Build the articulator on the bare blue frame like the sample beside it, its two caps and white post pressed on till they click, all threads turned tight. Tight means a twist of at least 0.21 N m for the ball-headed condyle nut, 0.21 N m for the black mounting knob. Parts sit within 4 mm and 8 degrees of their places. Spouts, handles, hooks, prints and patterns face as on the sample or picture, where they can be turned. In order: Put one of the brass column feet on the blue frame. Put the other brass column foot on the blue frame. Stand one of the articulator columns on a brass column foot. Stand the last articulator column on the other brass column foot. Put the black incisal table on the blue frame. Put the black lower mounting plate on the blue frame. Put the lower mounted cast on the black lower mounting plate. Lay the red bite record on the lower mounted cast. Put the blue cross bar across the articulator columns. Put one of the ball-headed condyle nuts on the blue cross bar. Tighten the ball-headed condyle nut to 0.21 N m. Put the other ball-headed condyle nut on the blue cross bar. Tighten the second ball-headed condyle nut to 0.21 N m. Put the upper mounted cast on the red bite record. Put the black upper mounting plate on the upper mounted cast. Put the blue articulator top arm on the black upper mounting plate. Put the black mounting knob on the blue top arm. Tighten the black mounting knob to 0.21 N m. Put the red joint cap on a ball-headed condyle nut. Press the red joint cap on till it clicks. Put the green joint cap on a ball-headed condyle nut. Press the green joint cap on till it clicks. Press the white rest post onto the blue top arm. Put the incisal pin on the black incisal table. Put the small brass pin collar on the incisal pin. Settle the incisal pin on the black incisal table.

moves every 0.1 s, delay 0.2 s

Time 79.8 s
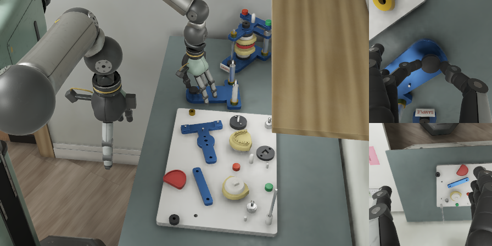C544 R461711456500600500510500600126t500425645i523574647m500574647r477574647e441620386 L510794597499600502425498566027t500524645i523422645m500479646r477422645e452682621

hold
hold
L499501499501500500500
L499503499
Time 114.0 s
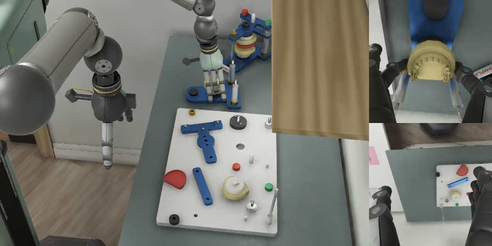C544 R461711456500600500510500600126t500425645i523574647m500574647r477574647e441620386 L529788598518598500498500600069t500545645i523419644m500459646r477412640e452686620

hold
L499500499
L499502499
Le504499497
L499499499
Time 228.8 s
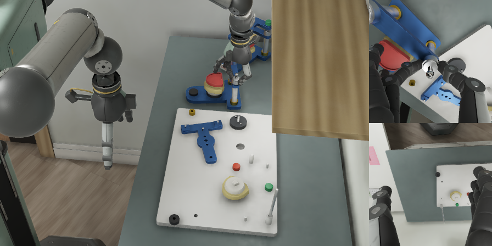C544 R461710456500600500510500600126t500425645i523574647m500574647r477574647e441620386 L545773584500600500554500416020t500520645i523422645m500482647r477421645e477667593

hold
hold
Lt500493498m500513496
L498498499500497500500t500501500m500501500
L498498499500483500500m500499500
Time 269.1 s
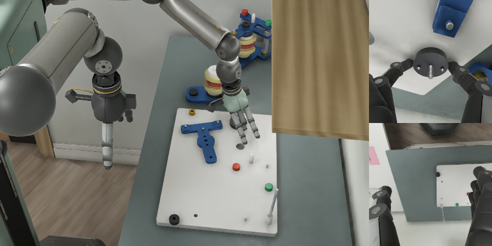C544 R461711455500600500510500600126t500425645i523574647m500574647r477574647e441620386 L546796558520598507464500593055t500538645i523398629m500465647r477400631e476688587

Lt500483496m500526492r500505504
Li500506505m500524493r500507505
L499498500t500481496i500506505m500525493r500507505
Lt500482496i500507505r500507505
L499494500i500507505r500507504
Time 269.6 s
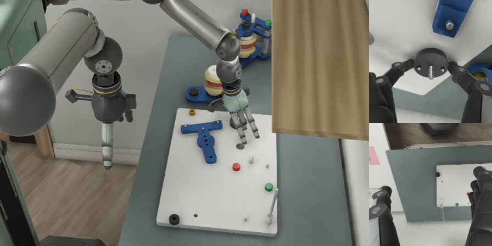C544 R461711455500600500510500600126t500425645i523574647m500574647r477574647e441620386 L546796558520598507464500593052t500537645i523404634m500467646r477406637e476688587

L498488500499499500500i500507504r500506504
L498479500499496499500i500507504r500505503
L498471501500493500500i500506503r500505502
L498462502500491500500i500506503r500502501
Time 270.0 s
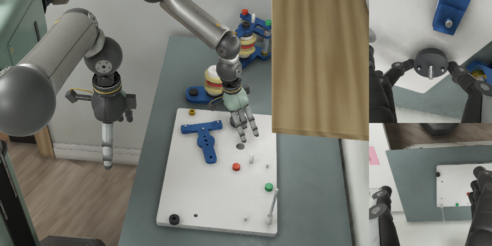C544 R461711455500600500510500600126t500425645i523574647m500574647r477574647e441620386 L545793558520598507463501593052t500536645i523412640m500467646r477414641e476686590

L497455504500487500500i500505503r500502501e502478505
L495451508501483500500i500505502r500504502
L493451512501480500500r500503501
L489456520500477500500e497472509
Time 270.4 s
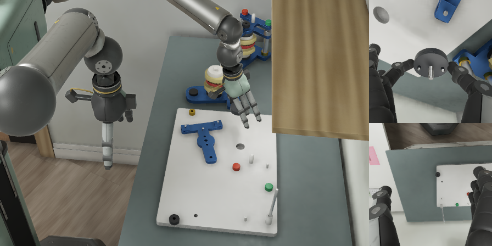C544 R461711456500600500510500600126t500425645i523574647m500574647r477574647e440620386 L545776560519598510448501585052t500536645i523419644m500467646r477417643e476677594

Re503498501 L485464529500473500500i500501500r500502501e496468510
Re501500501 L483477535500470500500e494472510
L481491538500469501500e494479508
L481499540500469500500e494485508
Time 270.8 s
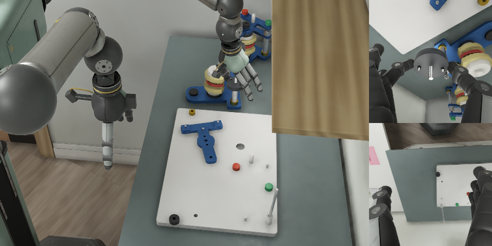C544 R461711455500600500510500600126t500425645i523574647m500574647r477574647e441620386 L540759570514598516420502561052t500536645i523422645m500467646r477421645e473665600

L481504541501469500500e492495511
L481507538501473500500e491503513
L483509533500479500500e491507513
L487510525500485500500
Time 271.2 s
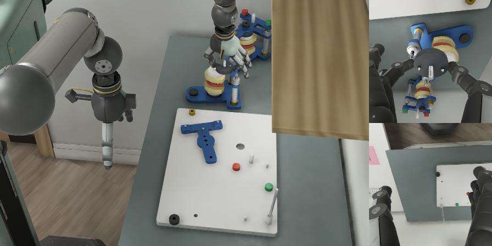C544 R461711456500600500510500600126t500425645i523574647m500574647r477574647e441620386 L532759588505598521402501519052t500536645i523423645m500467646r477422645e468661606

L492511513500492500500
L496509504501496500500
L498504500
hold
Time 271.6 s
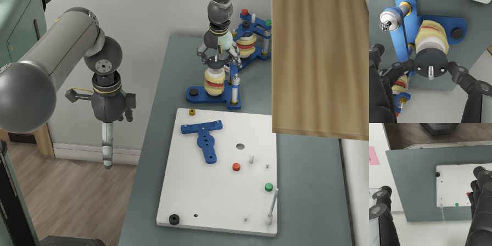C544 R461711456500600500510500600126t500425645i523574647m500574647r477574647e441619386 L528765597501598521400501499052t500536645i523423645m500467646r477422645e466664609

L499498499
hold
L499500500499500500500
L500502499499500501500
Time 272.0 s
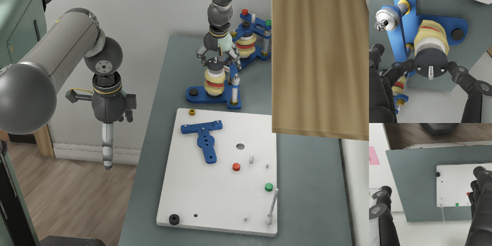C544 R461711456500600500510500600126t500425645i523574647m500574647r477574647e441619386 L528765597501598522400501498052t500536645i523423645m500467646r477422645e467664608

L500503498499499501500
L499503498
L499502499
L498502500
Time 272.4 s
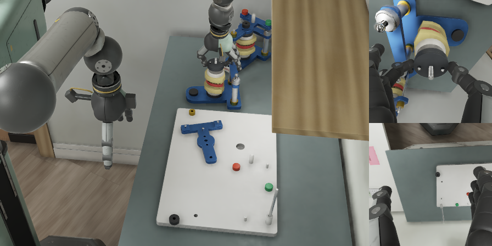C544 R461711456500600500510500600126t500425645i523574647m500574647r477574647e441619386 L528767597499598520400500497052t500536645i523423645m500467646r477422645e467665608

L498502500
L498502499
hold
hold
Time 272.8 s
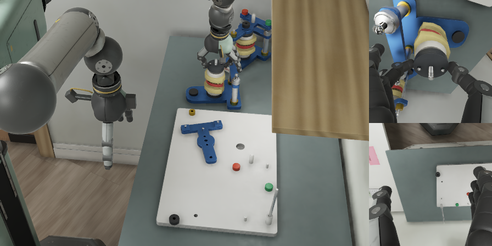C544 R461711456500600500510500600126t500425645i523574647m500574647r477574647e441619386 L528768597500598520400500497052t500536645i523423645m500467646r477422645e467666607

L498498500
L498494500500503500500
L498494500500513500500
L498495499500526500500
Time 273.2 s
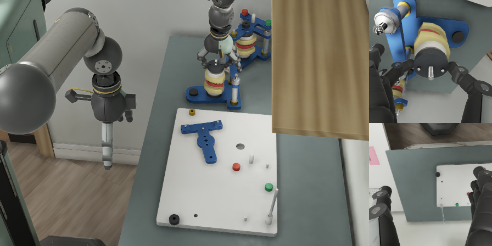C544 R461711456500600500510500600126t500425645i523574647m500574647r477574647e441619386 L528767597500598521400500498052t500536645i523423645m500467646r477422645e467665608

L497497499500537500500
L496498500500544500500e486491514
L496499497499547501500
L495499496499550501500e481501518
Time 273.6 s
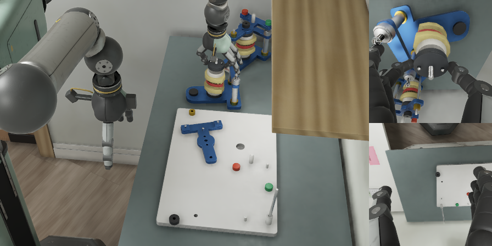C544 R461711456500600500510500600126t500425645i523574647m500574647r477574647e441620386 L529766598509598519408500539052t500536645i523420643m500467646r477422645e462663614

L497497498500549500500e482504517
L497499500500548500500
L499499501499549500500
L499500502499548500500
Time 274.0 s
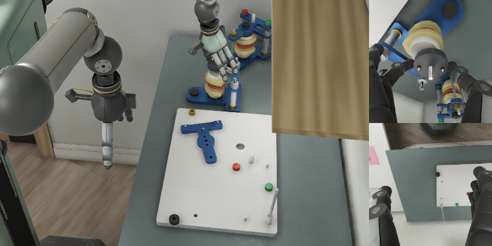C544 R461711455500600500510500600126t500425645i523574647m500574647r477574647e440620386 L528766597518598509457500590052t500536645i523422645m500467646r477422645e454663621

L499499501500548500500
L499498501500548500500
L499498500500548500500
L499498500499548500500e506504496
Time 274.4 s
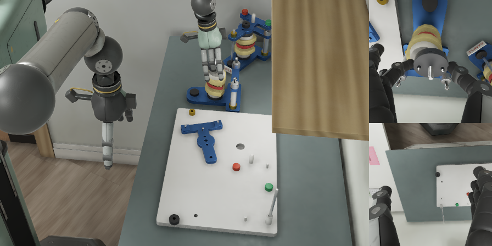C544 R461711456500600500510500600126t500425645i523574647m500574647r477574647e441620386 L528766598520598494528500596052t500536645i523422645m500467646r477422645e450663624

L500498500499548499500
L500499501500546499500e513504490
L501498500500541500500
L500498499500535500500
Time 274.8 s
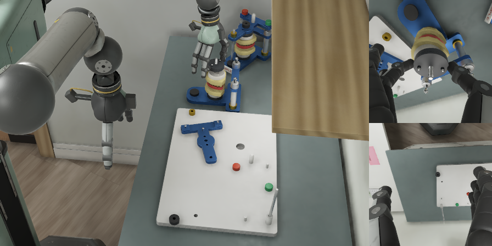C544 R461711456500600500510500600126t500425645i523574647m500574647r477574647e441620386 L528766598511598482584500554052t500536645i523422645m500467646r477422645e452664622

L500498499500527500500
L499499500501520500500e512504490
L499498499501511499500
L498499500500503500500
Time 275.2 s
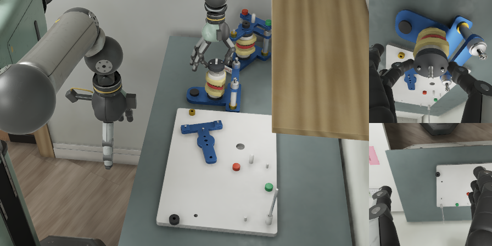C544 R461711456500600500510500600126t500425645i523574647m500574647r477574647e441620386 L528766598502598479600500509052t500536645i523422645m500467646r477422645e458664617

hold
L498499499500500500500
hold
hold
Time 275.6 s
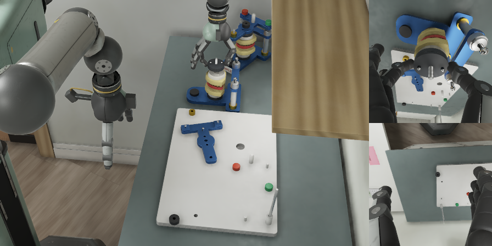C544 R461711456500600500510500600126t500425645i523574647m500574647r477574647e440620386 L528766598501598479600500503052t500536645i523422645m500467646r477422645e458664617

L499498497500502500500
L500498496500505500500
L500498495500507499500
L500497494500508499500
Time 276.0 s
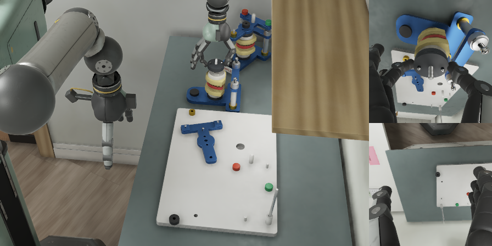C544 R461711456500600500510500600126t500425645i523574647m500574647r477574647e440620386 L528766598500598479600500500052t500536645i523422645m500467646r477422645e459664617

L500497494500507499500
L500498495500506500500
hold
L498499499500501500500
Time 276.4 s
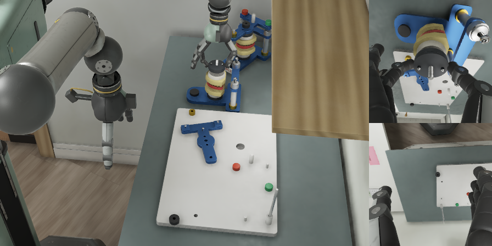C544 R461711456500600500510500600126t500425645i523574647m500574647r477574647e440620386 L529766596499598479599499489052t500536645i523422645m500467646r477422645e461663615

hold
L499498499
hold
L499500499
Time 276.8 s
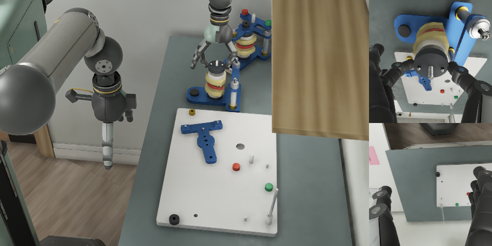C544 R461711456500600500510500600126t500425645i523574647m500574647r477574647e440620386 L529766596498598479599499487052t500536645i523422645m500467646r477422645e461663615

L498501499
L498502499
L499502499
L499502499
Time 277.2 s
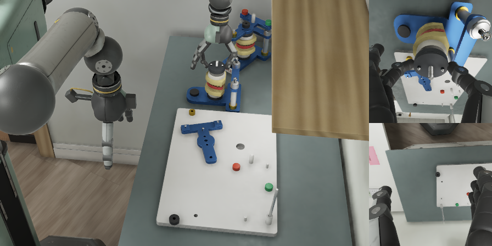C544 R461711456500600500510500600126t500425645i523574647m500574647r477574647e440620386 L529767596498598479599499487052t500536645i523422645m500467646r477422645e461664615

L499502499
L498502499
L498501499
hold
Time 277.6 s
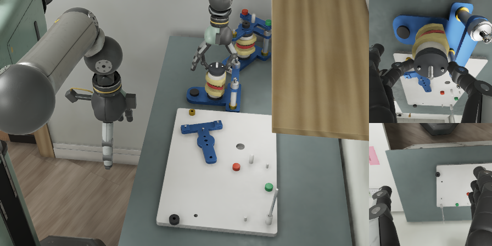C544 R461711456500600500510500600126t500425645i523574647m500574647r477574647e440620386 L529768596498598479599499487052t500536645i523422645m500467646r477422645e461665614

hold
hold
L499501499
L499503499
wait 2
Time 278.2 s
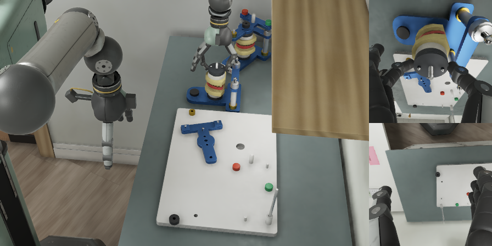C544 R461711456500600500510500600126t500425645i523574647m500574647r477574647e440620386 L529769596498598479599499487052t500536645i523422645m500467646r477422645e461665614

L498499499
hold
Lt500487498m500519496
Lt500495499m500507499
Lt500501500m500499500
hold
Lt500501500
Lt500501500m500500499
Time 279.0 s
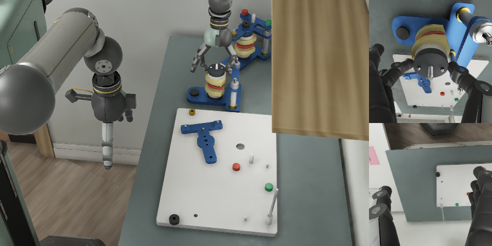C544 R461711456500600500510500600126t500425645i523574647m500574647r477574647e441620386 L529770596498598479599499487056t500538645i523422645m500465646r477422645e461665614

Lt500503500i500498499m500497500r500498499
Lt500507500i500491496m500492500r500491495
L499498499t500508500i500484491r500486492
Lt500505500r500485491
Lt500502500i500488492r500486490
L498497499i500491494r500489492
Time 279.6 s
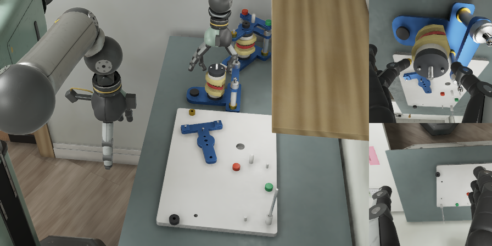C544 R461711456500600500510500600126t500425645i523574647m500574647r477574647e440620386 L529769596498598479599499488070t500545645i523409638m500458646r477410638e461665614

L498492499500499499500t500499500i500493495r500492494
L498485497500496500500i500495496
L497482490500486500500
L495482483502475500500i500498498r500499499
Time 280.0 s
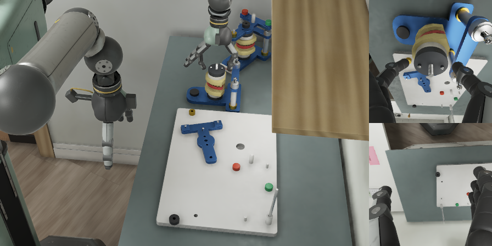C544 R461711456500600500510500600126t500425645i523574647m500574647r477574647e440620386 L528766595499598479600499490070t500545645i523400631m500457646r477398630e460664616

L493488477503467500500
L492494472503461501500
L492499471502457501500
L494501473502457501500e503504497
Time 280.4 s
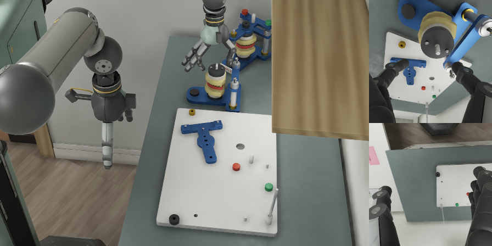C544 R461711456500600500510500600126t500425645i523574647m500574647r477574647e440620386 L526762586508598484593499537070t500545645i523398630m500457646r477399630e454664621

L494503475502456502500e509502492
L494503476502457502500e513503489
L494503477501457502500e514505487
L494503478501456503500e518504484
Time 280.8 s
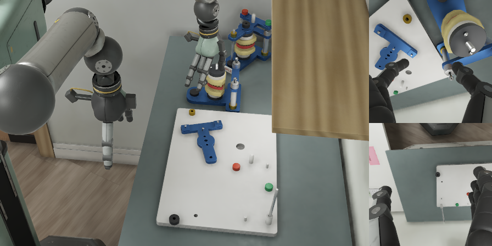C544 R461711456500600500510500600126t500425645i523574647m500574647r477574647e441620386 L524763576513599494552499585070t500545645i523398629m500457646r477399630e457666619

L494503478501457503500
L495503477500456503500
L495504477500456502500
L494506477499457502500e518503479
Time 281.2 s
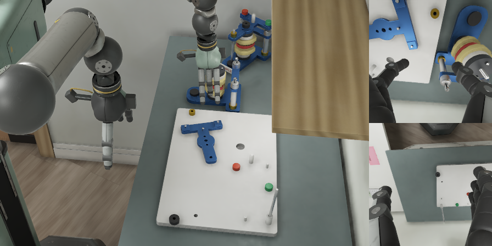C544 R461711456500600500510500600126t500425645i523574647m500574647r477574647e441620386 L522765566510599502489499599070t500545645i523398629m500457646r477399630e464668612

L494507477499456502500e517499478
L495508477499456502500e517500477
L494511477498457502500e515502479
L495513477498457501500
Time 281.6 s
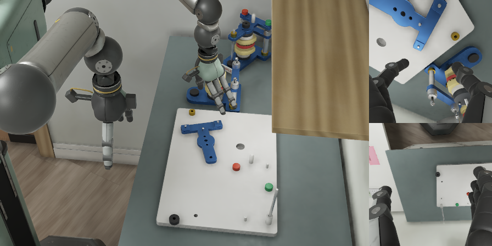C544 R461711456500600500510500600126t500425645i523574647m500574647r477574647e441620386 L520768557504600505430499572070t500545645i523398629m500457646r477399630e471669603

L495518477498457500500
L494525479498459500500
L495529483497464500500
L496529489498471500500
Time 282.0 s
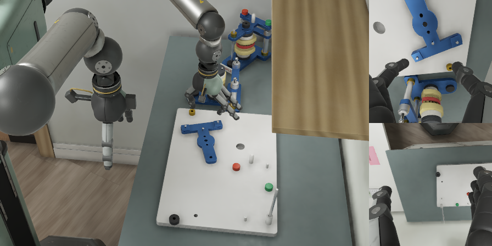C544 R461711455500600500510500600126t500425645i523574647m500574647r477574647e441620386 L518777547500600503401499516070t500545645i523398629m500457646r477399630e474676596

L497525495499480499500
L498518497499489499500
L498509499
L499502500500499500500
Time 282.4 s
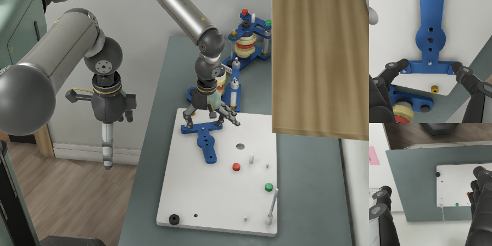C544 R461711455500600500510500600126t500425645i523574647m500574647r477574647e441620386 L517788543499600500401499484070t500545645i523398629m500457646r477399630e474684594

hold
hold
hold
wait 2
L499499501
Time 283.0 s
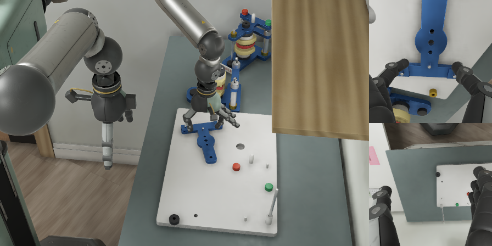C544 R461711455500600500510500600126t500425645i523574647m500574647r477574647e441620386 L517789543499600500401499483070t500545645i523398629m500457646r477399630e474684593

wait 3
Lt500496500m500504500
L499500500500499499500t500493500m500507500
L499504500t500490500m500510500
L498509500t500495500m500505500
